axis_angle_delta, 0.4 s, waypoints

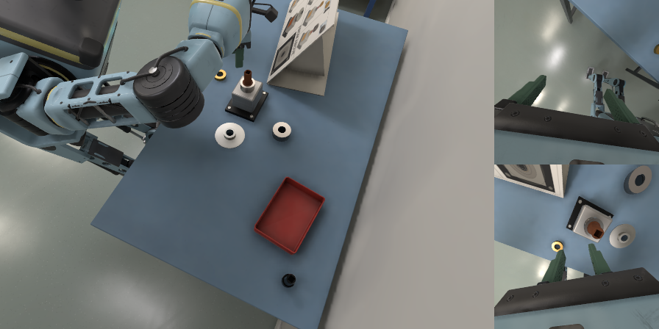R 488 6 1010, -1 1 -100, 27 -96 -1, 44. L 301 384 1082, 0 0 -100, 0 -100 0, 110. Base. Camera 526 -622 1616, 0 44 -90, 100 3 2

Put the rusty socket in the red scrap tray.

right position: 3.2 -3.6 -0.2; rotation: -0.01 0.00 -1.00 21.6
left position: 0.0 0.0 0.0
